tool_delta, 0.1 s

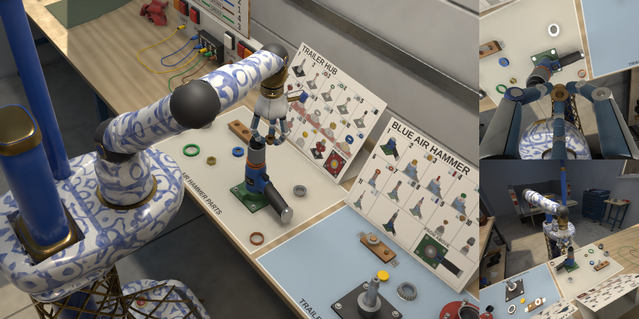R 88 954 1120, 2 100 0, -22 0 -98, 24, tips 0 -19 146, 18 11 146, -18 10 146. Base. Camera 1231, 0 68 73, 100 0 0

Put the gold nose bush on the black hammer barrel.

R467475498501499489485t500507497i490495496m509495496 B500500500
